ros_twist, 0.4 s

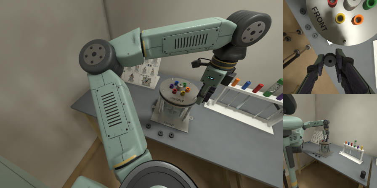R 592 -89 1040, -1 0 -100, 90 -44 -1, 24. Base. Head 22 45. Camera 232 30 1351, 66 26 -70, 37 -93 0

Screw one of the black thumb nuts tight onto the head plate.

twist: {linear: {x: 0.099, y: 0.019, z: -0.023}, angular: {x: 0.01, y: 0.00, z: 0.40}}
gripper: {position: 0.015}
cmd_vel: {linear: {x: 0.000, y: 0.000}, angular: {z: 0.000}}
head: {pan: 0.00, tilt: 0.00}
